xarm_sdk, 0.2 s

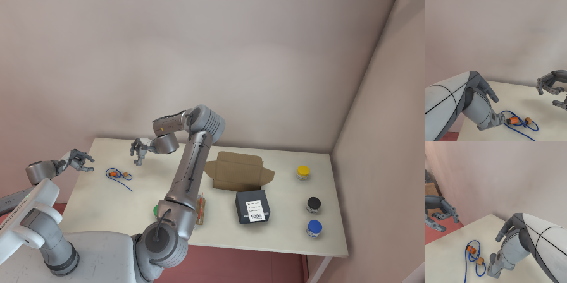R 680 -108 875, -14 56 -82, 96 28 3, 17, tips 16 28 122, 17 74 124, 7 47 80, -11 43 71. L 668 70 882, 6 -71 -71, -100 -4 -5, 15, tips 15 -29 134, 16 -73 135, 6 -46 79, -11 -43 71. Base. Camera -338 -274 2061, 67 -12 -74, -16 -99 2
right.set_servo_cartesian([680.3, -108.4, 875.2, 178.1, -35.3, 107.2])
right.set_gripper_position(136)
right.move_thumb(15.9, 27.7, 122.4)
right.move_index(17.4, 74.4, 124.2)
right.move_middle(6.8, 46.6, 80.2)
right.move_ring(-10.7, 43.5, 71.4)
left.set_servo_cartesian([668.4, 70.2, 882.3, -176.2, -45.0, -90.4])
left.set_gripper_position(122)
left.move_thumb(15.0, -28.7, 134.2)
left.move_index(16.5, -73.1, 135.4)
left.move_middle(6.4, -46.4, 79.5)
left.move_ring(-10.9, -43.5, 71.2)
base.move(0.0, 0.0, 0.0)

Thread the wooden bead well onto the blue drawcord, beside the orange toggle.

right.set_servo_cartesian([683.0, -118.4, 898.8, 178.4, -35.3, 107.2])
right.set_gripper_position(139)
right.move_thumb(15.8, 27.7, 122.5)
right.move_index(17.4, 74.3, 124.1)
right.move_middle(6.8, 46.6, 80.4)
right.move_ring(-10.6, 43.6, 70.8)
left.set_servo_cartesian([668.7, 83.7, 903.7, -176.4, -45.0, -90.4])
left.set_gripper_position(121)
left.move_thumb(14.8, -28.8, 134.2)
left.move_index(16.3, -72.6, 135.3)
left.move_middle(6.3, -46.7, 79.5)
left.move_ring(-10.9, -43.3, 70.5)
base.move(0.0, 0.1, 0.0)
